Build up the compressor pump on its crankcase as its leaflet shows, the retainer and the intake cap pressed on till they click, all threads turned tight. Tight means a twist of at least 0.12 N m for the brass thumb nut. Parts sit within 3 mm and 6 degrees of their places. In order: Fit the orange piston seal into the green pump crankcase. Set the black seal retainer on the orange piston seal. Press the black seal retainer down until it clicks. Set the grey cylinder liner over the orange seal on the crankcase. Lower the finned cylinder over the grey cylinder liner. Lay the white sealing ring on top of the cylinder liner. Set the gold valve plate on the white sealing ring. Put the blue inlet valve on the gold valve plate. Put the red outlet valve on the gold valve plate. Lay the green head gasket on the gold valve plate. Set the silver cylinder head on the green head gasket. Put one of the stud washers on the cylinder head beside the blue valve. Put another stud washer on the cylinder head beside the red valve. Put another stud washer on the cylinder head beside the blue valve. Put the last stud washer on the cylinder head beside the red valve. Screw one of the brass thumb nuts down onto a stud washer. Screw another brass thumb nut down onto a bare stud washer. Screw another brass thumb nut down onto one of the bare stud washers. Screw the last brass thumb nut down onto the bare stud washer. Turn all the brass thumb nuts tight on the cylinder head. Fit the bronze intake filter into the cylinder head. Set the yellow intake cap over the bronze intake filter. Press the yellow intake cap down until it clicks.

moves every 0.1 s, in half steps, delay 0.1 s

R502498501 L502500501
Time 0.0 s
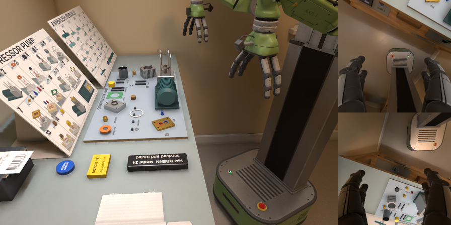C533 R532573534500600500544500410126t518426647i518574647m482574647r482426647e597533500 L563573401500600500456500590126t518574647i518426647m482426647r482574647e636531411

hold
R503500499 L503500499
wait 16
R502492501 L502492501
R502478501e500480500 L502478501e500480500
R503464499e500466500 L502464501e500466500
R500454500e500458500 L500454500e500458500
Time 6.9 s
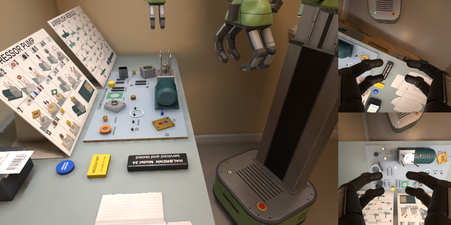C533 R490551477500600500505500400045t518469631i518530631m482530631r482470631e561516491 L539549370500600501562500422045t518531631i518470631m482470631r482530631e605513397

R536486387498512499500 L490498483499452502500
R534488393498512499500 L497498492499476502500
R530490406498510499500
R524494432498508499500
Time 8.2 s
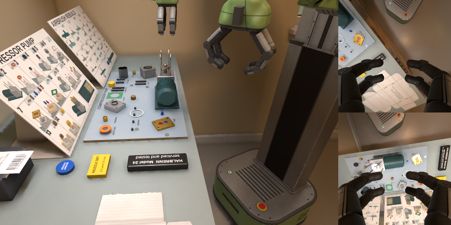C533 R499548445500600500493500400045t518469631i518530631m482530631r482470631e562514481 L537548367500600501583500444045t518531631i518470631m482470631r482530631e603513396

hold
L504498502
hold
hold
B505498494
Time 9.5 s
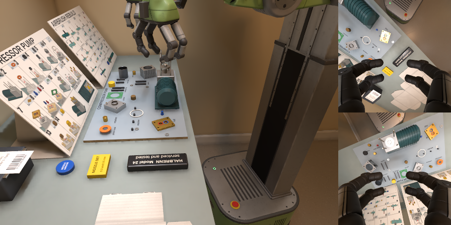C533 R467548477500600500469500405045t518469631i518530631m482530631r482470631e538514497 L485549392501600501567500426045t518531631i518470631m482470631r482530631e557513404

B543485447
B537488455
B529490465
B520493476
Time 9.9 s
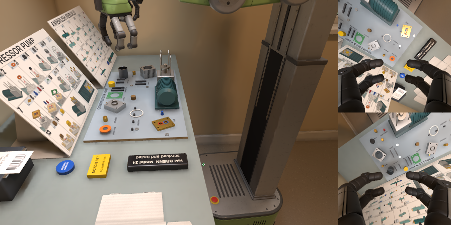C533 R454548499500600499457499410045t518469631i518530631m482530631r482470631e526513508 L460548412501600500556500417045t518531631i518470631m482470631r482530631e533513414

B509497488
hold
hold
hold
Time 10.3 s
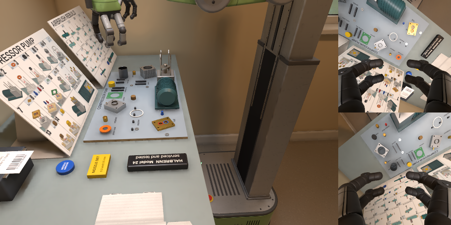C533 R453548502499600500455499411045t518469631i518530631m482530631r482470631e525513510 L458548415500600500555500416045t518531631i518470631m482470631r482530631e530513415

hold
hold
hold
hold
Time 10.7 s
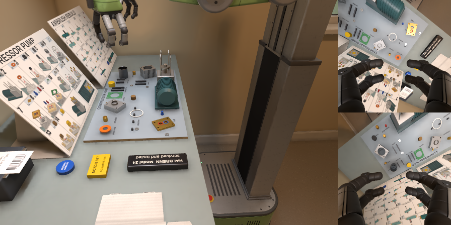C533 R452548502500600500455500411045t518469631i518530631m482530631r482470631e524513510 L457548414500600500555500416045t518531631i518470631m482470631r482530631e529513415

hold
hold
hold
L500510496500496500500t500497500i500504500m500504500r500496500
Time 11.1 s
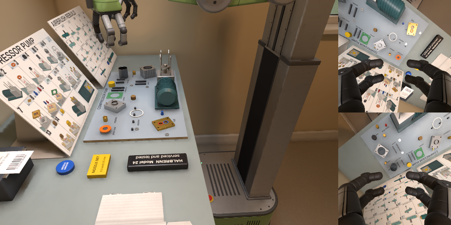C533 R453548502500600500455500411045t518469631i518530631m482530631r482470631e525513510 L458548415500600500555500416045t518531631i518470631m482470631r482530631e530513415

L494526493500492500500
L489550485500486500500t500498500i500501500m500501500r500499500e495530496
L485570479500480500500t500493498i500508497m500508497r500492497
L481588473499472502500t500498500i500501500m500501500r500499500
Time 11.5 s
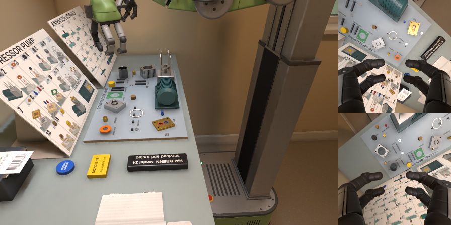C533 R453548502500600500455500411045t518469631i518530631m482530631r482470631e525513510 L455558412501600501562500422037t518527630i518474630m482474630r482526630e528519414

Re498498499 L481596468499468502500t500496498i500508497m500508497r500492497e489554489
L479602467499468502500t500502501i500497501m500497501r500503501
L479604467499468502500
L479604467499468502500
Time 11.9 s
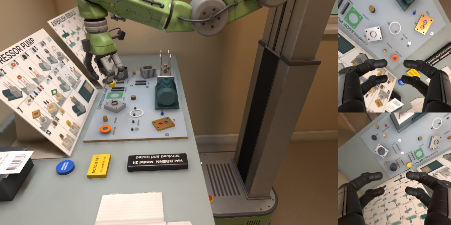C533 R453548502500600500455500411045t518469631i518530631m482530631r482470631e525513510 L450579405501600500578499438034t518526630i518476630m482476630r482524630e526530412

L478602469499470502500
L482596475498476504500
L488584482500482504500
L498562490501490503500
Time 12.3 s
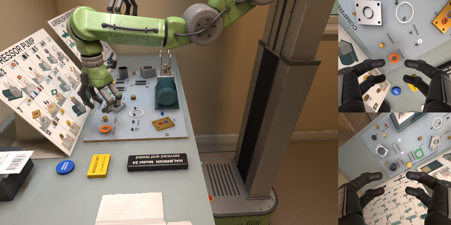C533 R453548502500600500455500411045t518469631i518530631m482530631r482470631e525513510 L446599400501600500588499453037t518526631i518474630m482474630r482526630e523534410

L502536496499496502500
L503516499
L502504501
hold
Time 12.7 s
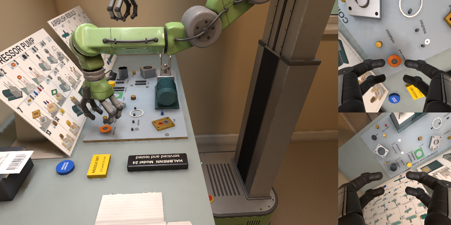C533 R453548502500600500455500411045t518469631i518530631m482530631r482470631e525513510 L446605399500600500589500455037t518526631i518474630m482474630r482526630e522534409

hold
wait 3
L502506501
L502516501
L502528501
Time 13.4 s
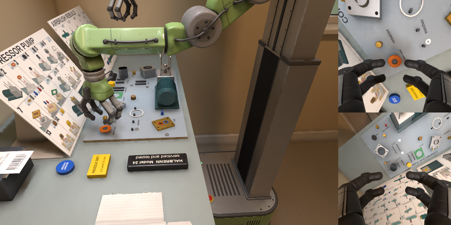C533 R453548502500600500455500411045t518469631i518530631m482530631r482470631e525513510 L446606399500600500589500455037t518526631i518474630m482474630r482526630e522534409

L503534499
L503536499
L502532501
L502524501
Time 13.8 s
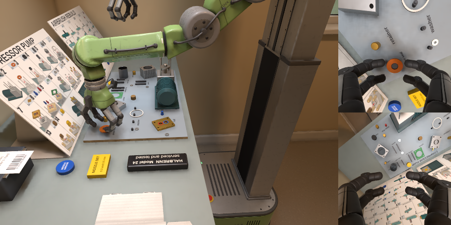C533 R453548502500600500455500411045t518469631i518530631m482530631r482470631e525513510 L446614399500600500589500455037t518526631i518474630m482474630r482526630e521535409

L502514501
L503506499
hold
hold
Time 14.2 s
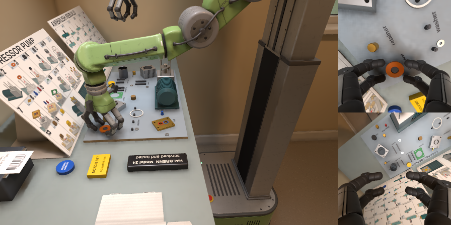C533 R453548502500600500455500411045t518469631i518530631m482530631r482470631e525513510 L446616399500600500589500455037t518526631i518474630m482474630r482526630e520535409

L502498501
hold
hold
hold
L501498503
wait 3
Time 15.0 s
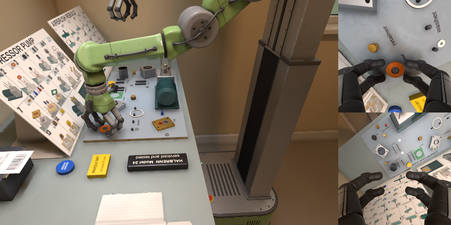C533 R453548502500600500455500411045t518469631i518530631m482530631r482470631e525513510 L446616399500600500589500455037t518526631i518474630m482474630r482526630e520534409

Lt500493500i500505500m500505500r500495500
hold
hold
Li500505500m500505500r500495500
Li500505500m500505500r500495500
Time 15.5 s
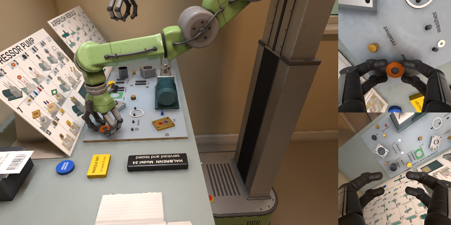C533 R453548502500600500455500411045t518469631i518530631m482530631r482470631e525513510 L446616399500600500589500455025t518519631i518479630m482479630r482521630e520534409

Lt500499500
Lt500498500i500505500m500505500r500495500
Lt500497500i500505500m500505500r500501500
Lt500501500i500501500m500501500r500499500
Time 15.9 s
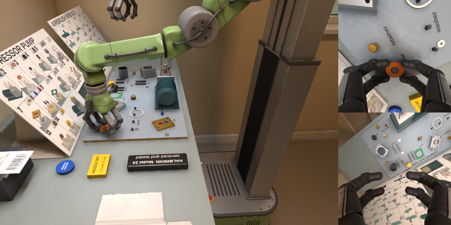C533 R453548502500600500455500411045t518469631i518530631m482530631r482470631e525513510 L446616399500600500589500455019t518518631i518483631m482483631r482518631e520534409

Lt500498498i500505497m500504497r500494497
Li500504497
Lm500504498
hold
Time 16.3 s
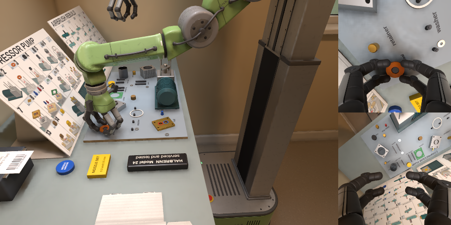C533 R453548502500600500455500411045t518469631i518530631m482530631r482470631e525513510 L446616399500600500589500455018t518518630i518484630m482484630r482518630e520534409

hold
R506508511500498500500 L502484501
R513520527500494500500 L505468504
R521542550500490500500e525516517 L518446520499502502500e504502502
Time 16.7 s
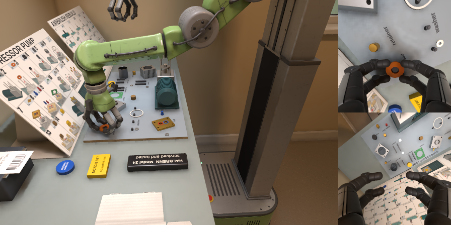C533 R453550504500600500457500410045t518469631i518530631m482530631r482470631e526515511 L446613399500600500589500455018t518518630i518484630m482484630r482518630e521535409

R528558568500486500500e538518524 L533430542500506500500e540512519
R532566578500482500500e539526525 L547424563499512502500e552518526
R533566577500482500500 L558428578500514500500
R524548557502488501500 L559428583501514498500
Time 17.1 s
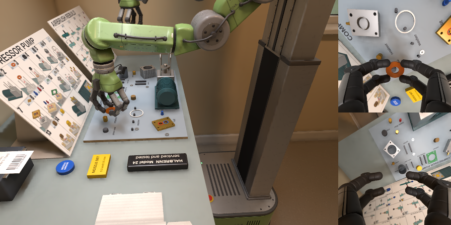C533 R459563519500600499468499405045t518469631i518530631m482530631r482470631e534520516 L454598411499600500586501449018t518518630i518484630m482484630r482518630e532538414

R515532537502492501500 L559432583501514498500
R506512516 L558432580501514498500
R503504503 L560432581501514498500
L561430582501514498500
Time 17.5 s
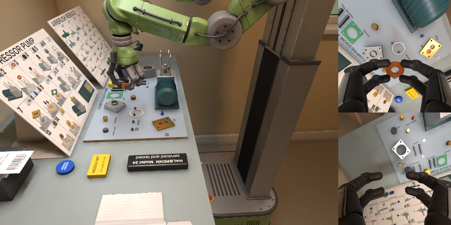C533 R461567524500600500471500404045t518469631i518530631m482530631r482470631e536522517 L466584428499600500580501440018t518518630i518484630m482484630r482518630e542539419

L561430582501514498500
L564436587501514498500
L564444591501514498500
L567458595500514496500
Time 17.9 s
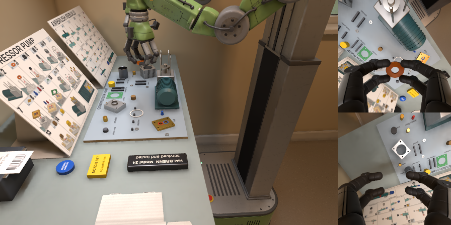C533 R461567524500600500471500404045t518469631i518530631m482530631r482470631e536522517 L479571446498600500574501433018t518518630i518484630m482484630r482518630e548535423

L569470596502516496500
L566484590501514498500
R503498499 L561492582501512498500
L546498560501508498500
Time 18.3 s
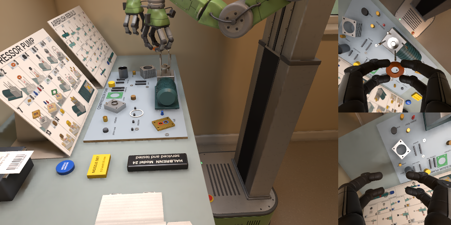C533 R461567524500600500471500404045t518469631i518530631m482530631r482470631e536522517 L492567465499600499567500426018t518518630i518484630m482484630r482518630e553532426

L530500536501506498500
L515500517
L507500505
hold
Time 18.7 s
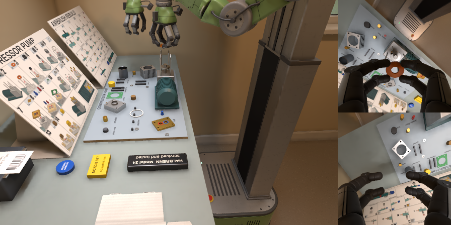C533 R461567524500600500471500404045t518469631i518530631m482530631r482470631e536522517 L496567470500600499565500424018t518518630i518484630m482484630r482518630e553532428

Le513466490
hold
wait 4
L502500496
Le513466490
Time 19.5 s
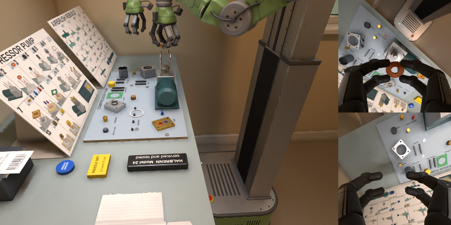C533 R461567524500600500471500404045t518469631i518530631m482530631r482470631e536522517 L496567470500600500565500424018t518518630i518484630m482484630r482518630e553532427

Le513466490
L503498499
hold
L503500499
L503510497
L503522497
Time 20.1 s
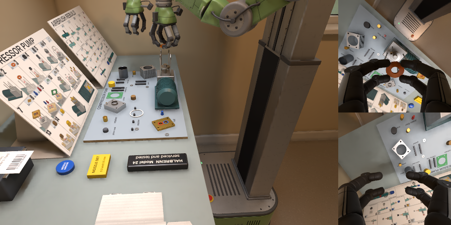C533 R461567524500600500471500404045t518469631i518530631m482530631r482470631e536522517 L496568470500600500565500424018t518518630i518484630m482484630r482518630e554533427

L503538497e507518494
L503550499e510516491
Re498500499 L503556499e510520491
L501554498
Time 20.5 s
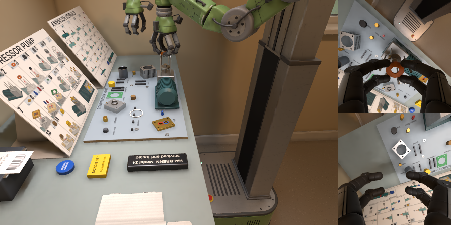C533 R461567524500600500471500404045t518469631i518530631m482530631r482470631e536522517 L496578470501600499565499424018t518518630i518484630m482484630r482518630e555537426

L501546498
L503536499
L503526499
L503516499
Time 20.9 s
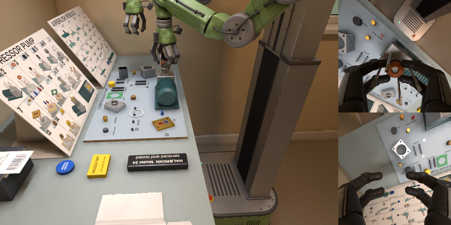C533 R461567524500600500471500404045t518469631i518530631m482530631r482470631e536522517 L496586470500600500565500424018t518518630i518484630m482484630r482518630e556540425

L503510497
Lt500499500i500503499m500504498
hold
hold
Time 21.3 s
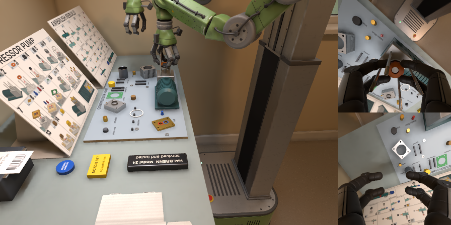C533 R461567524500600500471500404045t518469631i518530631m482530631r482470631e536522517 L496586470500600500565500424018t518518630i518484629m482484629r482518630e556541425

L503504497i500502500m500502499r500497499
L503500497t500499500i500500501m500500501r500499500
L503496497t500501500i500499500m500499500r500501500
L503490497t500502500i500498500m500498500r500502500
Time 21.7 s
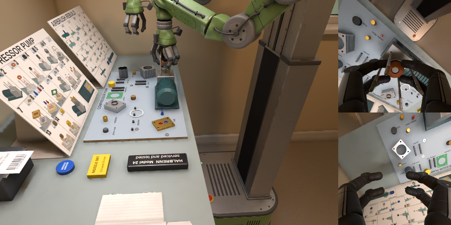C533 R461567524500600500471500404045t518469631i518530631m482530631r482470631e536522517 L496586470500600500565500424019t518519630i518483629m482484630r482518630e556541425

L503486499t500503500i500497500m500497500r500503500
L503482499
Li500498500m500497500
Li500498501
